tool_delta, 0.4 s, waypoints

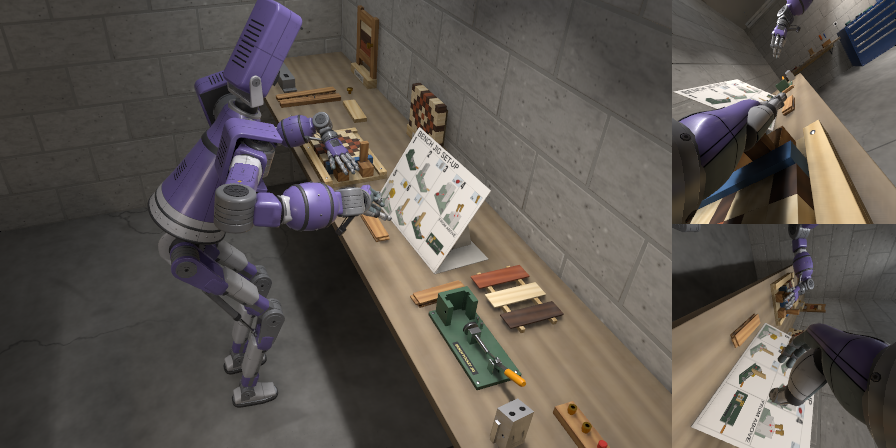R 136 939 1335, 74 61 27, -34 0 94, 43, tips 15 18 125, 24 76 126, 6 76 125, -10 41 66. L 17 1117 1814, 20 90 -38, -39 43 81, 28, tips 56 -104 74, 27 -141 100, 4 -153 102, -18 -145 97. Base. Camera 1966, 0 59 81, 100 0 0

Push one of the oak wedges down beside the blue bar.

R499500501500500500501t500499500r500500500 L488476454501501500501t500499500i500497496m500500500r500500501 B500500500
